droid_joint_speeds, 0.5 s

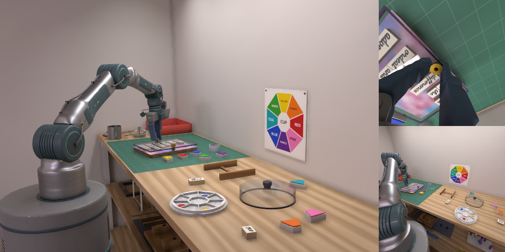R joints -42 54 56 0 64 96, 587 498 52, 8 7 -99, 81 58 10, 25. Torso joints 56. Base. Camera -107 -1209 414, 45 88 -16, 89 -46 -3

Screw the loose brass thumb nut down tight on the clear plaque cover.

[-0.02, 0.06, -0.12, -0.15, 0.21, 2.24, 0.83, 0.000, 0.000, 0.000, 0.000]
